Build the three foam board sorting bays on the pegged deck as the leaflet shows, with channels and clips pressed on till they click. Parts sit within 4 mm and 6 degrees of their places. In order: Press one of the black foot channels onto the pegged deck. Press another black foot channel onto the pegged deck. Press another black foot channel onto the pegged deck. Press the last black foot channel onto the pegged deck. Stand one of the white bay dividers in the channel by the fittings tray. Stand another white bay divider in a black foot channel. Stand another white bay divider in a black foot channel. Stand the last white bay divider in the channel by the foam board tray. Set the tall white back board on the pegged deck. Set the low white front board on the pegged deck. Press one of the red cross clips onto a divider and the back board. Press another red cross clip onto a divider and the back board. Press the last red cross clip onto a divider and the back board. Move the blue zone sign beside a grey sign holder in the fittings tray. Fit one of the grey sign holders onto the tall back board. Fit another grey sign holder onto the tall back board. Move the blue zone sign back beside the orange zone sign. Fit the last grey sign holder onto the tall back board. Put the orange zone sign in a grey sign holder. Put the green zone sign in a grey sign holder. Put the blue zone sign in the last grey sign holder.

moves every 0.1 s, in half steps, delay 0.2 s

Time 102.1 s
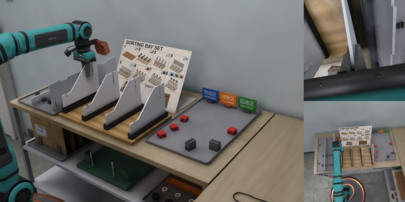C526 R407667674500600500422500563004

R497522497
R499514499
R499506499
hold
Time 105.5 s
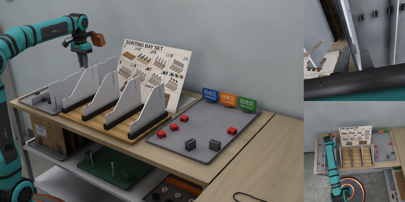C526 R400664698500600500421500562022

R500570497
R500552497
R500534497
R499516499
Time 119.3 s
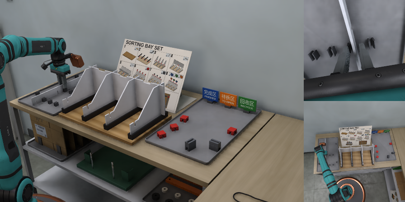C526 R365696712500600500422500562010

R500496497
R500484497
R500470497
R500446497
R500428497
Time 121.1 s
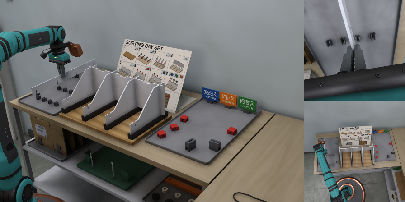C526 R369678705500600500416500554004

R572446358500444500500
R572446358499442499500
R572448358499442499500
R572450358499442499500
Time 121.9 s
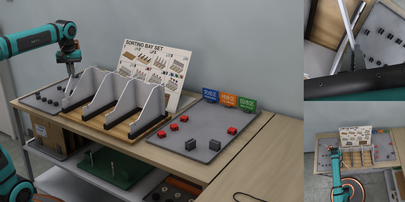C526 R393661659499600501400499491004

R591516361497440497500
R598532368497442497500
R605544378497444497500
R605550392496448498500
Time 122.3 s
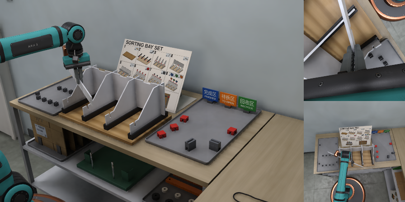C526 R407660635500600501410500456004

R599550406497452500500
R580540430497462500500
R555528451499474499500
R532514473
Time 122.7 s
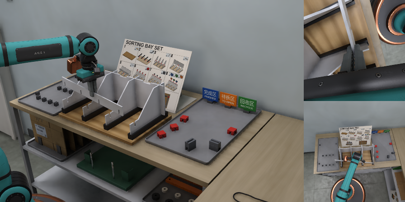C526 R424668616499600501428500430004

R513504488499494499500
hold
hold
hold
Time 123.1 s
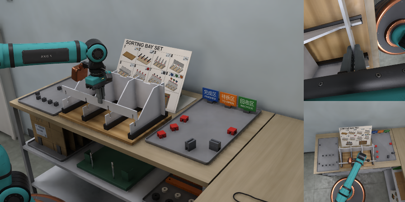C526 R432672610500600501437500422004

hold
hold
R497500500
hold
R497498500
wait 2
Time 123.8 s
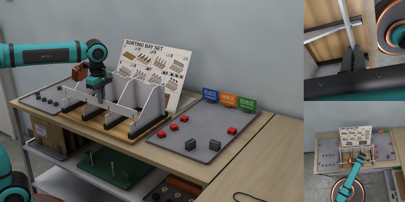C526 R432672610500600500437500422004

R499508501
R499516501
R499524501
R499526499
R499530499
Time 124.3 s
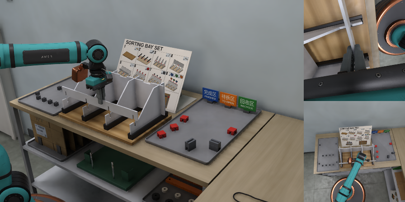C526 R432673610500600500437500422004

R499536499
R499542499
R499544499
R499538499
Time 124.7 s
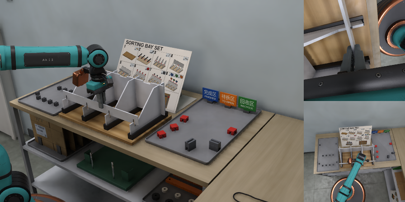C526 R432679610500600500437500422004

R499530499
hold
hold
R497502500
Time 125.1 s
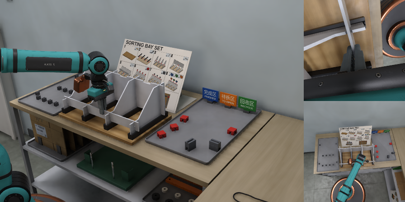C526 R432686610500600500437500422004

hold
hold
hold
R499502499500500500514
hold
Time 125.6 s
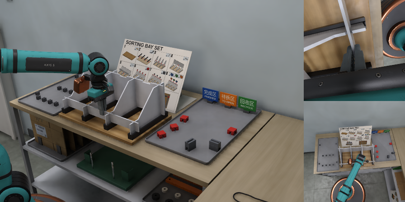C526 R432686610500600500437500422004

hold
hold
R497490500
R497474500
R499450499
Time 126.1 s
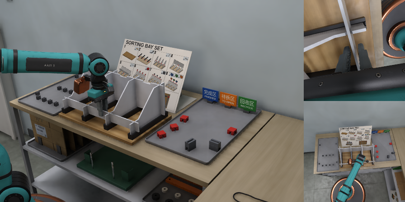C526 R432687610500600500437500422018

R499424499501504499500
R500414503501518499530
R504418510500538500500
R508432517500564500500
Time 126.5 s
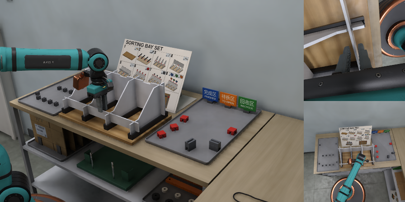C526 R432680610500600500437500422018

R512444524501590501500
R512452530501606501500
R513458531500614500500
R513460531500616500500
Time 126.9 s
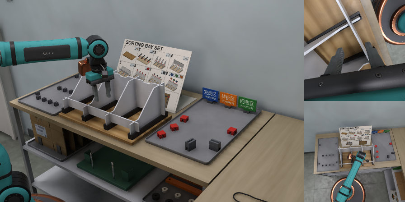C526 R433667613500600500415500447048

R515458533500616500500
R515456533500616500500
R513456531500616500500
R513464531501614499500
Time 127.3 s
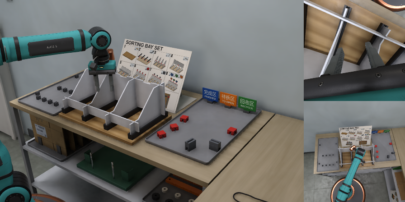C526 R436661619500600500401500513048

R512478530501610499500
R511490526500594500500
R508496520500572500500
R505498511500544500500
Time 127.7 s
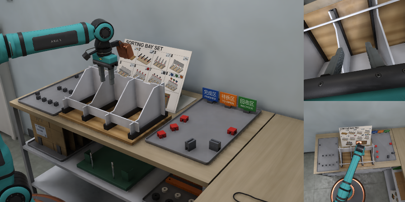C526 R439655624500600500431500573048

hold
R499498501
R497498500500502500500
hold
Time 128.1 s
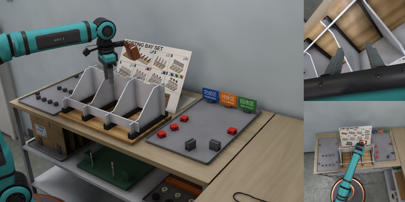C526 R440654627500600500459500591048

hold
hold
B499494500
B496483500
B493470500
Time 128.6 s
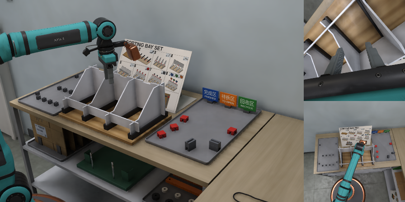C526 R440654627500600500460500592048

B491459500
B490450500
B488443500
B487439500
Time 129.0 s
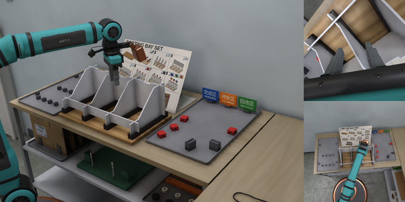C526 R449654620500600500460500592048

B486436499
B486437499
B487440500
B489445500
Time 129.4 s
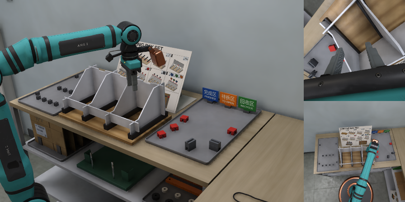C526 R469654603500600500460500592048

B490453500
B492463500
B494474500
B497487500
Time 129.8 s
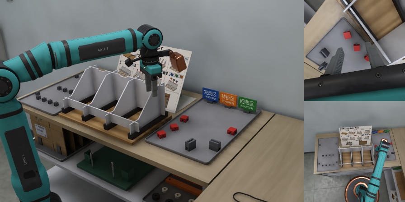C526 R488655588499600500460500592048

hold
hold
hold
hold
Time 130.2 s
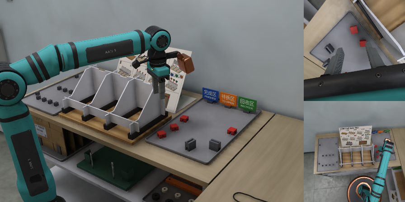C526 R493654583500600500460500592048

hold
hold
R499482499
R499466499
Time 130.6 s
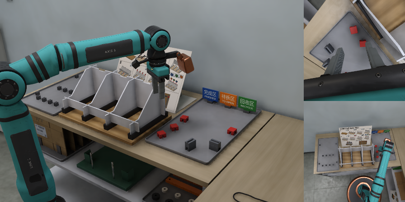C526 R493654583500600500460500592048

R500464497
R503478497
R504512496
R503548497
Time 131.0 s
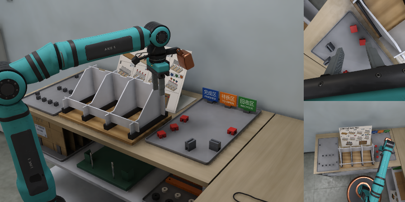C526 R494650583500600500460500592048

R500592497
R499626499
R497646497
R499646499
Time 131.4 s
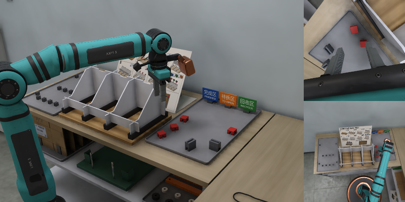C526 R494660583499600500460500592048

R497616497
R496580498
R496542498
hold
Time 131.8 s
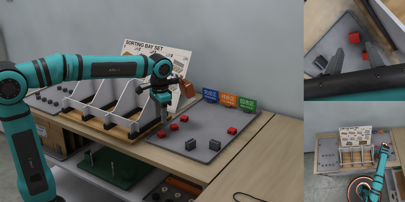C526 R495683583499600500460500592048

hold
hold
hold
R500508500
R500522500500500497500
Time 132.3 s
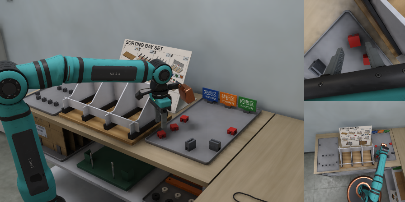C526 R494687583500600500460500592048

R500542500
R497552500
R497546500
R497532500
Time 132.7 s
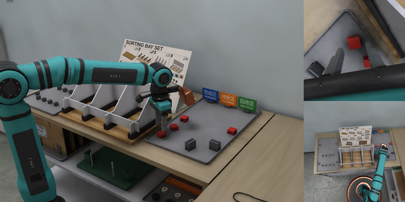C526 R495692583501600500460500592048

hold
R499506499
hold
R499498499500500500460
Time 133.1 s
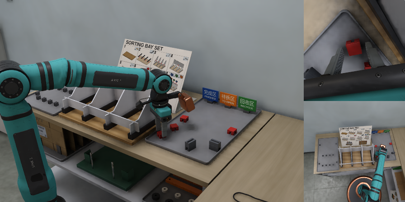C526 R494698583501600500460500592048

R497498500500500500460
R497496500500500500463
hold
hold
